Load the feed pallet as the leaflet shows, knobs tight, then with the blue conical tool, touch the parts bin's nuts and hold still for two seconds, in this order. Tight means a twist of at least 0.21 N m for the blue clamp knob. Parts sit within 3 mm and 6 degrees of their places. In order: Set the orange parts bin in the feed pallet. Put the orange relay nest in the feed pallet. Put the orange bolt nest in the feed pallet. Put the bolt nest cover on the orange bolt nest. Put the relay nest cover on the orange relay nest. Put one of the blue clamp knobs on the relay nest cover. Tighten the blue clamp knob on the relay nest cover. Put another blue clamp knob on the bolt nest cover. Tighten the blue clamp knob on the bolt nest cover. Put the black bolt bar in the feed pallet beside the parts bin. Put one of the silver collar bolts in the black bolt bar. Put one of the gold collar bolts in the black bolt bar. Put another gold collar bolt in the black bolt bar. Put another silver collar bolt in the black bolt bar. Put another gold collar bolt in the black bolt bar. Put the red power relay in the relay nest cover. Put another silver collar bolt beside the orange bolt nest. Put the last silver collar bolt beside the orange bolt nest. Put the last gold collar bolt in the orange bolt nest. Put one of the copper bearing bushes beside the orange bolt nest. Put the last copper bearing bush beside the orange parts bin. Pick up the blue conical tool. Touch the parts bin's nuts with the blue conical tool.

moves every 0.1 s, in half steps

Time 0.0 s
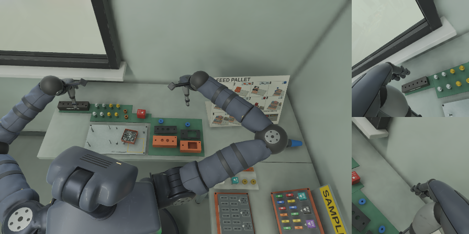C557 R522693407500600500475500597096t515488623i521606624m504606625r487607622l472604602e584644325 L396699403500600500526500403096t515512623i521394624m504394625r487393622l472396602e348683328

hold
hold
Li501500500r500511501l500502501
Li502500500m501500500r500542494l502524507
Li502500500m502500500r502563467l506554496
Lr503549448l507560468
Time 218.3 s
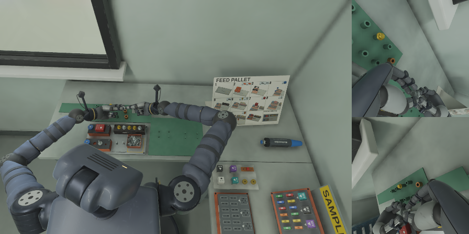C557 R452732413401511490502575567000t515538624i517556625m507545562r489543556l478542551e561679361 L442733412599500512508425434010t515466625i524440625m506441626r490457556l478458551e349714325

Lt501504500i500496500m500496500
Lt501507500i500494500m500494500r500501502l500501501
Li500496500r500503503l501503503
Lt500503500r500502506l501502505
Lr500501504
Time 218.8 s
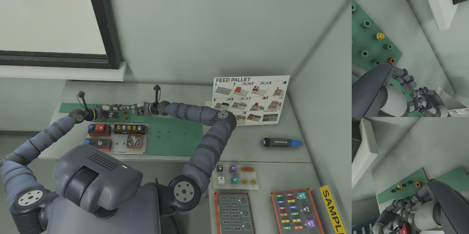C557 R452732413401511490501575567000t515538624i517556625m507545562r489543556l478542551e561679361 L442733413599500512508425434023t516472625i524434625m506434626r490460560l479461554e349714325

Ll500500502
Lr500500502l500500502
Lr500500502
L498500499r500500502
Re508526493 Lr500500502l500500502e498500499
Re513546490 Lr500500502
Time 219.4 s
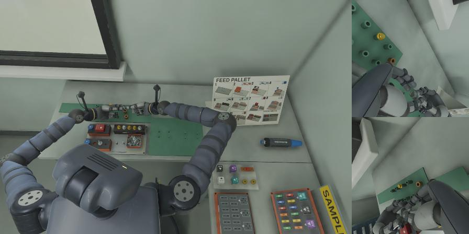C557 R451732413401511490501575567000t515538624i517556625m507545562r489543556l478542551e561681361 L442733412599500512508425434024t516473625i524434625m506434626r490460565l478461558e349714325

Re510546490 Lr500500502
Re509548489 Ll501500501
Re507552488
Re506552487 L500498500
Re501556486
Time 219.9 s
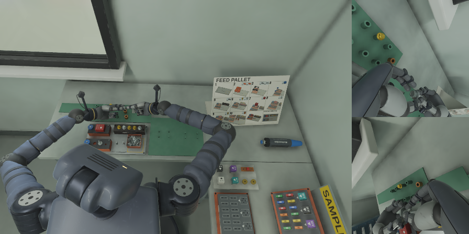C557 R451732413401511490502575567000t515538624i517556625m507545562r489543556l478542551e564695357 L442733412599500512508425434024t516473625i524434625m506434626r490460566l479461560e349714325

R500500500t502509497e500556484
Re497552485
Re492554484
Re489556481
Re486556482
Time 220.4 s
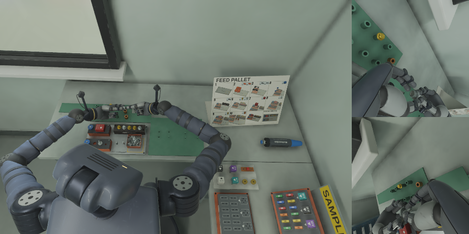C557 R451732413401511490502575567000t516538624i517556625m507545562r489543556l478542551e562710353 L442733412599500512508425434024t516473625i524434625m506434626r490460566l479461560e349714325

Re482556481
Re478558480
Re473556479
R502500497e476550479 L496500499
R511496489504498498500e496526482 L476500501502502501500
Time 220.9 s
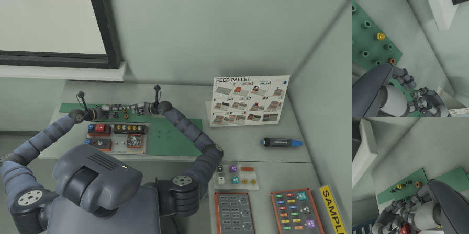C557 R452732413401511490501574567000t516538624i517556625m507545562r489543556l478542551e557725347 L441733412599500512508425434024t516473625i524434625m506434626r490460566l479461560e349714325

R512494479511492493500 L458500505504506508500
R486494466526482483500 L456498514514516524500
R455496454539472473500 L463498522523524539500
R442496451545468469500 L471498528525526545500
R442496451545468469500 L474500533527526547500
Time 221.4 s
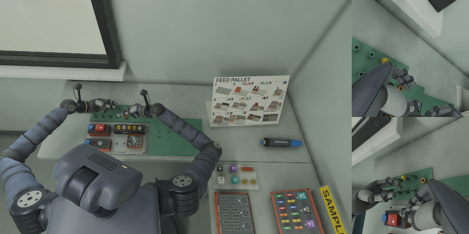C557 R444732402411538476498550587000t516538624i517556625m507545562r489543556l478542551e555724349 L430734417595530496515442420024t516473625i524434625m506434626r490460566l479461560e348710328

R443494450545468469500 L478500534527528547500
R442494447546468467500 L481498534525528545500
R442496447546468467500 L483498535525526545500
R441496449545468469500 L481502534527526547500e520464533
R440496447545468469500 L482502532527526547500
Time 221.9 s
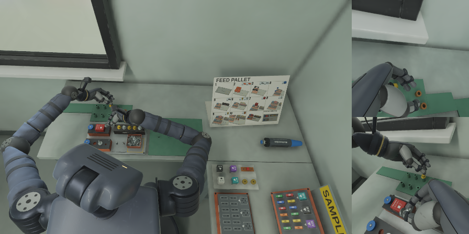C557 R429732388436573477479512597000t516538624i517556625m507545562r489543556l478542551e543719358 L424735427571569486511470405024t516473625i524434625m506434626r490460566l479461560e354701337

R441498446545468469500 L484500530525526545500
R442498444543468468500e433464534 L484504530525526545500
R442500444543468468500e427460531 L486510527527528547500
R441506446545468469500e422464525 L490520523527528547500
R447518448545468469500 L495528516527526544500
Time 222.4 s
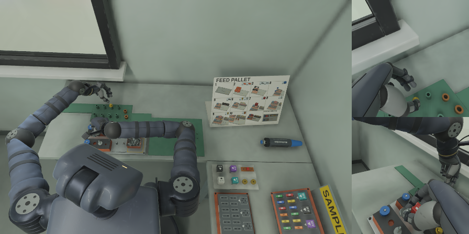C557 R414734374467594498449484584000t516538624i517556625m507545562r489543556l478542551e523710367 L419740434531595494492496400024t516473625i524434625m506434626r490460566l479461560e360695344

R463538463545470469500 L499534507527526544500
R479554478539472473500 L504536501525524543500
R493552489524482483500 L506536499518518532500
R500540497511492493500 L504532498511512519500
R500522500 L501520498
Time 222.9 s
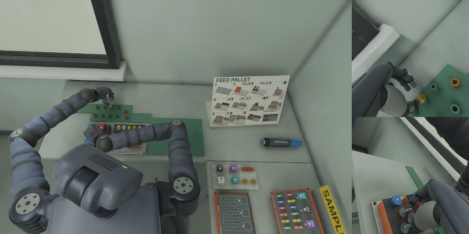C557 R410746370483597517432475569000t516538624i517556625m507545562r489543556l478542551e514709367 L418749435502600508474508404024t516473625i524434625m506434626r490460566l479461560e361696345

hold
hold
hold
R501504498502500501500
R503510500503500502500
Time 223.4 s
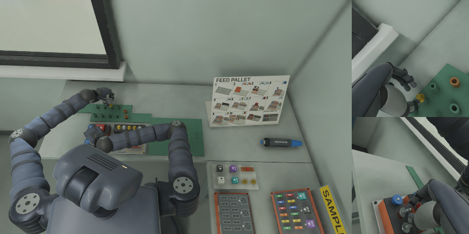C557 R410747370482597518432474568000t516538624i517556625m507545562r489543556l478542551e514710367 L418750435503600508474508404024t516473625i524434625m506434626r490460566l479461560e361697344

R502510501503500502500e506502499
R500506500
R502502497
R504502495498500499500
R500502500493500492500
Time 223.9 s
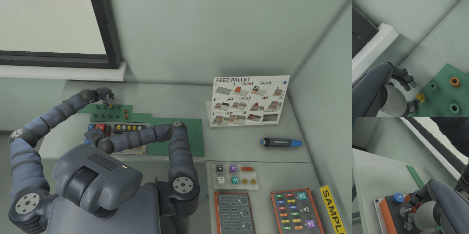C557 R411749370482597518432475568000t516538624i517556625m507545562r489543556l478542551e515710367 L418750435503600508474508404024t516473625i524434625m506434626r490460566l479461560e361697344

R495502506487500487500
R491504508480500480500
R490506510477500477500 L500500500
R493504505486500486500
hold
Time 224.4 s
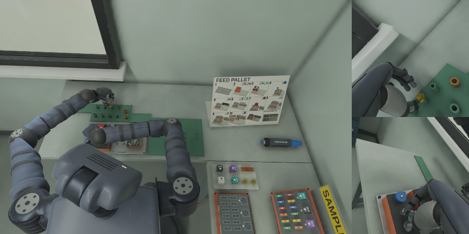C557 R409750371497600503430495571000t517542623i517553624m507545562r489543556l478542551e509706368 L418750435503600508474508404024t516473625i524434625m506434626r490460566l479461560e361697344

R500498500500500500500t500505498
Rt500506498i501494498
Rt498500502i499500502m499499512r501497510l501497508
hold
R500498500t499488501i498512500m500500506r500499505l500499504 L497486495
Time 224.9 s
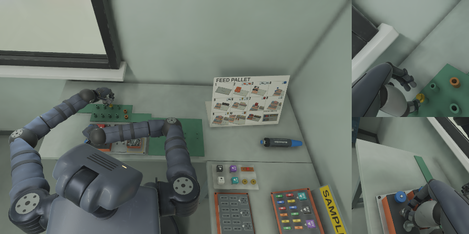C557 R409750371497600503429495571000t515540625i516554626m506543573r490540565l479539558e508705368 L418749435503600508474508404024t516473625i524434625m506434626r490460566l479461560e361697344

R498494499t500488500m500500502r500500502l500500502 L491456483e477476490
R498482499i499510499 L482434465e460464479
R501468498500498500500 L469428445e448464466
R503466500499486502500t500497500i500503500m500500501 L460430431e439468452
R503478502496468505500 L459432427e441466449
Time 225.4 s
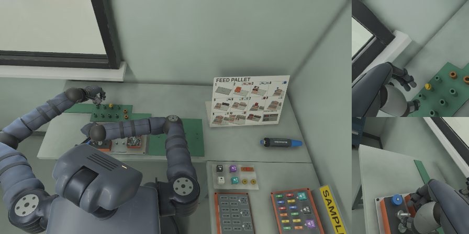C557 R409743371495600503424495565012t515528625i515566625m506543574r490540566l478539559e509702369 L411732422503600509474509404024t516473625i524434625m506434626r490460566l479461560e350689337

R505488504494454508500 L460434428499500502500
R506492505494448508500 L460436431
R503492505495448509500e538486504 L464438436
R503494505496448512500 L466446440
R505494507497448513500 L471454449
